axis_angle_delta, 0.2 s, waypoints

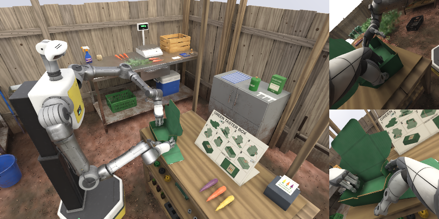R 623 -119 925, 3 93 -37, 100 -5 -3, 104, tips 8 -19 128, 25 121 130, 7 121 130, -12 122 126. L 623 78 914, -1 -2 -100, 1 100 -2, 3, tips 17 -43 132, 26 -64 135, 6 -61 134, -11 -59 131. Base. Camera 443 -1024 1822, 17 80 -57, 98 -21 0

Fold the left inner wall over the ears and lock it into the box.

right position: -0.3 -3.4 1.2; rotation: -0.20 0.09 0.97 0.1; thumb: 0.0 0.5 0.1; index: 0.0 -0.1 0.1; middle: 0.0 -0.1 0.0; ring: 0.0 -0.1 0.1
left position: 0.0 -0.1 0.0; rotation: 0.24 -0.96 -0.10 0.1; gripper: 0.0; thumb: 0.4 -3.4 -1.9; index: -0.4 2.3 -1.1; middle: 0.0 0.9 -0.4; ring: 0.0 0.4 -0.2
base: 0.1 0.0 0.0
